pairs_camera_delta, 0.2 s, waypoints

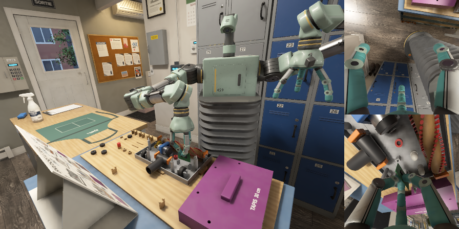R 44 151 636, 5 99 16, 98 -2 -19, 0, tips 0 -7 146, 8 5 146, -7 3 146. L 461 -76 578, 7 94 34, -100 6 6, 142, tips 0 82 147, 71 -41 147, -71 -41 147. Base. Camera 445, -7 -94 -34

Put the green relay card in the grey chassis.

R: position x=-2 y=+2 z=+1 rotation rx=+1.1 ry=+0.0 rz=-2.4 grip=+1 thumb thumb_x=+0 thumb_y=+10 thumb_z=-6 index index_x=-14 index_y=-8 index_z=-9 middle middle_x=+13 middle_y=-6 middle_z=-9 | L: position x=+0 y=+0 z=+0 rotation rx=+0.0 ry=+0.0 rz=-0.1 | base forward=+0 left=+0 turn_left=+0.0
